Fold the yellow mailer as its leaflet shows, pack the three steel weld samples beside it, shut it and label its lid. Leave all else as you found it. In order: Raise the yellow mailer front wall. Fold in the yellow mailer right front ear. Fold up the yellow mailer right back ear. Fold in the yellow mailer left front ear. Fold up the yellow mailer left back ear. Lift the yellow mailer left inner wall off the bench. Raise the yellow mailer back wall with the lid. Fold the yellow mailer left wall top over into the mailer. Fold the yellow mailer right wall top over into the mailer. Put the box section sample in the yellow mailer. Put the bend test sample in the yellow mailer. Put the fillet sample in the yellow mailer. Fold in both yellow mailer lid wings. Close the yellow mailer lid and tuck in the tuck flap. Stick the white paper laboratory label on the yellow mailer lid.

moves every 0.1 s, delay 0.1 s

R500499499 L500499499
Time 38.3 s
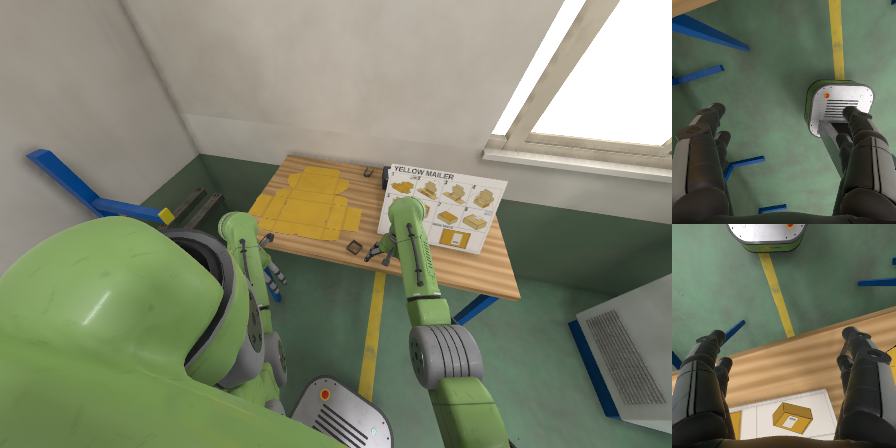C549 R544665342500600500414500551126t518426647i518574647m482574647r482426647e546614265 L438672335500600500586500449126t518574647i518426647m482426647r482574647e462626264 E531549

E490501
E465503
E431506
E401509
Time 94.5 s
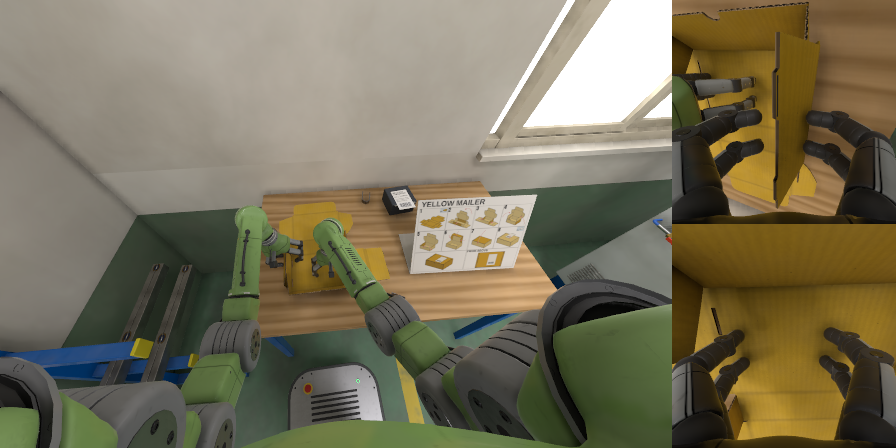C553 R493702344499600501401499487088t519449646i518552647m482551647r482449646e530631276 L457679344525597503404525487043t518529631i518470630m482470631r482530630e446628267 E493553

L489476537499500509500t500499499i500501500m500501500r500499500
Ri500490502 L492492550498500511500i500502500m500502500r500498500
L495502554498500511500t500498499i500503499m500503499r500497499
L495508552499500510500t500496498i500505498m500505498r500495498
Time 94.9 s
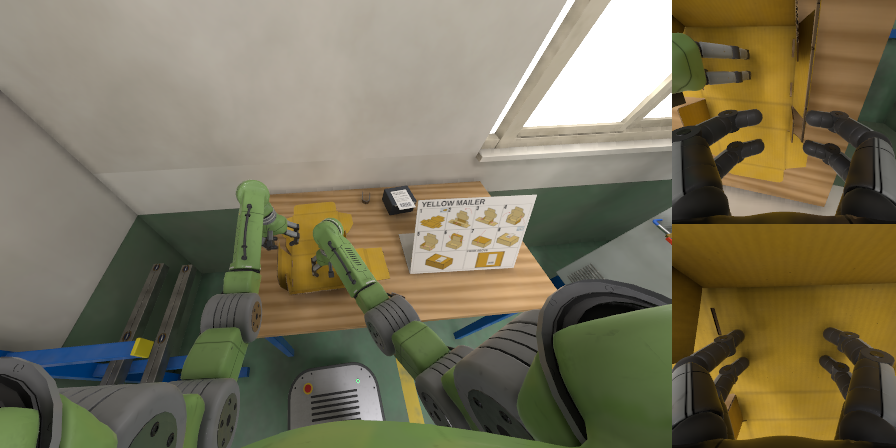C553 R493702344499600501401500487087t519449646i518552646m482551647r482448647e530631276 L452671360512599501402512487041t518529631i518471630m482471631r482529630e447618286 E493553

Ri500490501 L492524542500500509500t500495498i500506498m500506498r500495498
L490537531501500507500t500496499i500506499m500506499r500495499
Ri500489501r500516501 L492530517501500504500t500502501i500499501m500500501r500501501
L496512507502500502500t500498500i500505499m500506499r500494499
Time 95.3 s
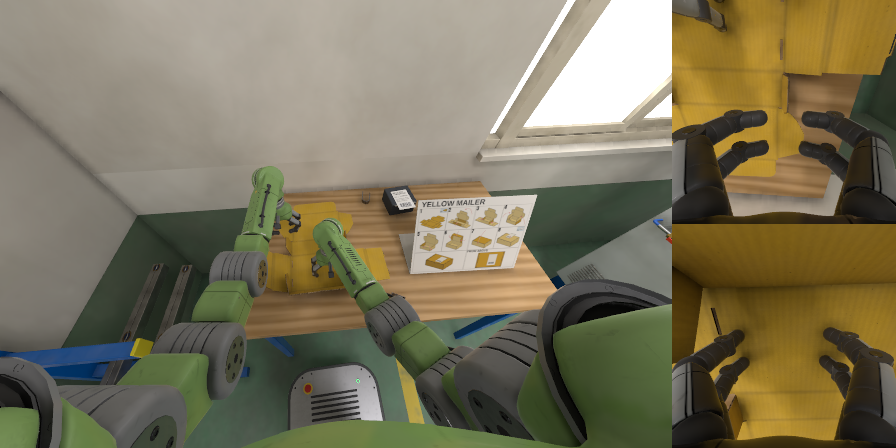C553 R493702343499600501401500487087t519449646i518552646m482551647r482448647e530631276 L449681375501600498401501487030t518524629i518477628m482478629r482523628e448611300 E493553

Lt500501502i500498502m500497502r500502502
Lt500500501
hold
hold
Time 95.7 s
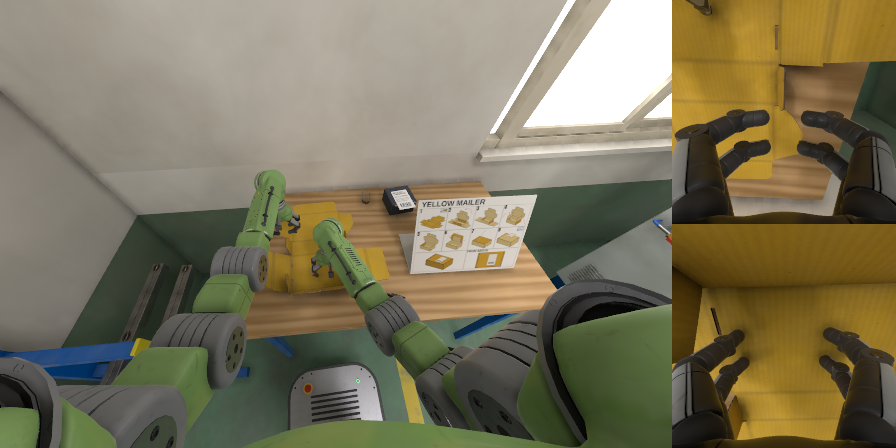C553 R493702344499600501401500487087t519449646i518552646m482551647r482448646e530631276 L448682376500600500401500487032t518525631i518476630m482476630r482524630e448612300 E493553

Ri500488501 Li500499500
hold
Rr500517501
hold
L500503501t500497500i500502500m500503500r500497500
L501515501t500497499i500503499m500504499r500497499
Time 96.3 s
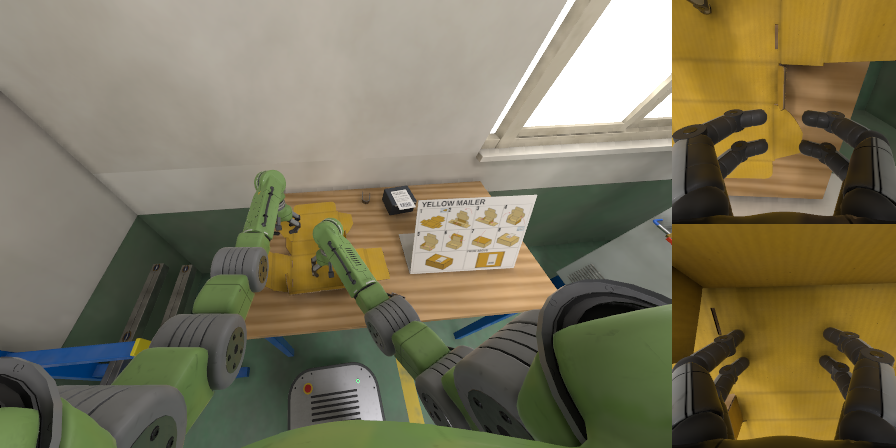C553 R493702343499600501401500487087t519449646i518552646m482551647r482448646e530631276 L448683376500600500401500487033t518524631i518475630m482475631r482525630e448612300 E493553

Ri500487501 L501528501500501500500t500498500i500502500m500502500r500498500
L502530501t500496500i500505500m500505500r500495500
L502524501
L502514501i500505500m500505500r500495500
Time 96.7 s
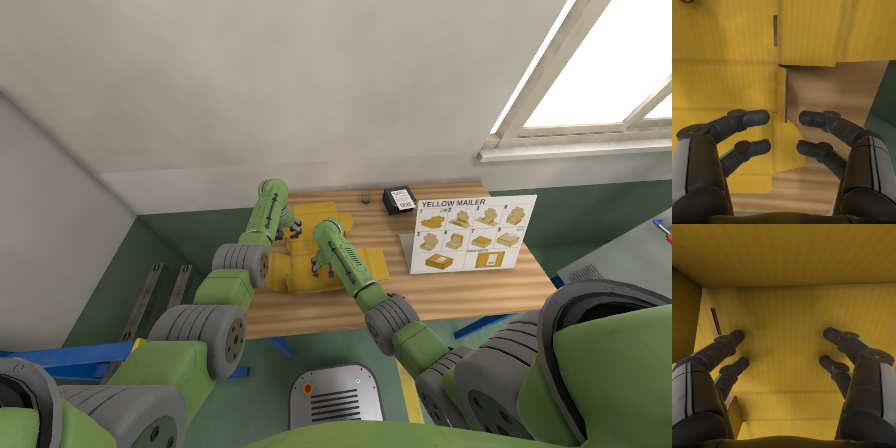C553 R493702343499600501401500487087t519449646i518552646m482551647r482448646e530631276 L449694376500600500401500488024t518520630i518480630m482480631r482520630e449611302 E493553

L502506501t500497500i500505500m500505500r500495500
L502501501t500497500i500505500m500505500r500495500
Rr500518501 L502500501t500497500i500505500m500505500r500495500
L502500501t500497500i500505500m500505500r500495500
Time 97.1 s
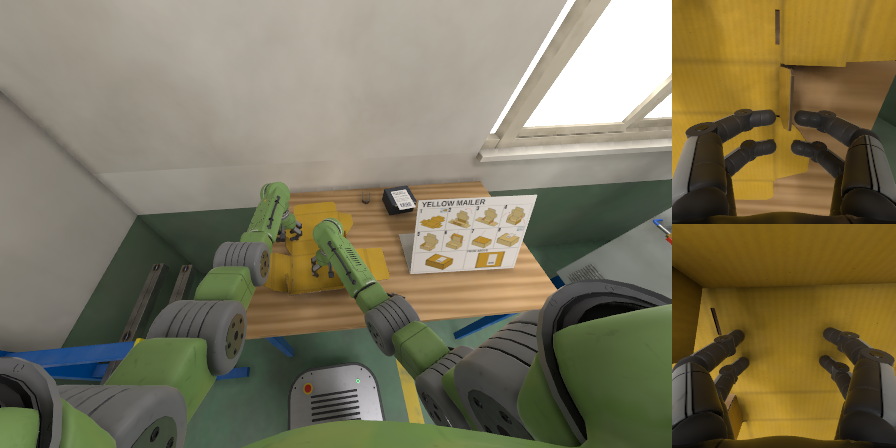C553 R493702343499600501401500487087t519449646i518552646m482551647r482448646e530631276 L450695376500600500401500488015t518517631i518485630m482486631r482514630e449611302 E493553

Ri500486501 L502500501t500496500i500505500m500505500r500495500
L502500501t500496500i500505500m500505500r500495500
L502500500t500496500i500505500m500505500r500495500
L504497496503500500500t500496500i500505500m500505500r500495500
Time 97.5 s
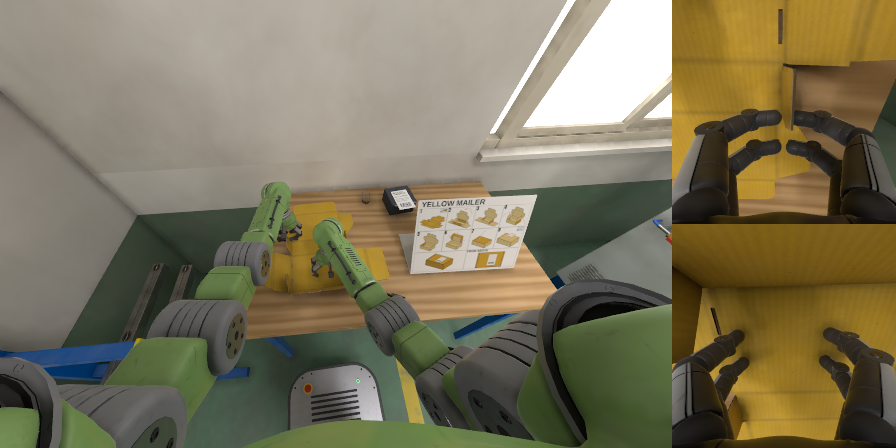C553 R493702343499600501401500487087t519449646i518552646m482551647r482448646e530631276 L450695376500600500401500488005t518512631i518491630m482491631r482509630e449611302 E493553

L506493492506500501500t500496500i500505500m500505500r500495500
Rm500499500 L506492488508500501500t500495500
L506493487509500501500t500497497i500505496m500506496r500495496
Ri500485501r500519501 L507495487508500501500t500491493i500514489m500514489r500486489
